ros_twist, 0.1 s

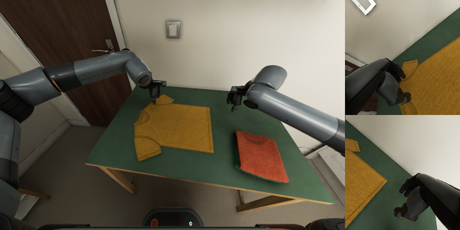R 566 -296 146, 0 -1 -100, 99 -11 0, 41, tips 17 18 123, 26 75 125, 6 75 125, -15 76 121. L 632 93 138, 0 1 -100, -99 11 0, 41, tips 17 -18 123, 26 -75 125, 6 -75 125, -15 -76 121. Base. Head 0 46. Camera 131 0 524, 70 0 -72, 0 -100 0

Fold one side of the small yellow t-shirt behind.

right_twist: {linear: {x: 0.092, y: 0.097, z: -0.092}, angular: {x: 0.00, y: -0.02, z: -0.07}}
right_gripper: {position: 0.040}
right_thumb: {thumb_x: 0.000, thumb_y: 0.000, thumb_z: 0.000}
right_index: {index_x: 0.000, index_y: 0.000, index_z: 0.000}
right_middle: {middle_x: 0.000, middle_y: 0.000, middle_z: 0.000}
right_ring: {ring_x: 0.000, ring_y: 0.000, ring_z: 0.000}
left_twist: {linear: {x: 0.072, y: 0.070, z: -0.088}, angular: {x: 0.01, y: 0.04, z: -0.06}}
left_gripper: {position: 0.040}
left_thumb: {thumb_x: 0.000, thumb_y: 0.000, thumb_z: 0.000}
left_index: {index_x: 0.000, index_y: 0.000, index_z: 0.000}
left_middle: {middle_x: 0.000, middle_y: 0.000, middle_z: 0.000}
left_ring: {ring_x: 0.000, ring_y: 0.000, ring_z: 0.000}
cmd_vel: {linear: {x: 0.000, y: 0.000}, angular: {z: 0.00}}
head: {pan: 0.00, tilt: 0.00}
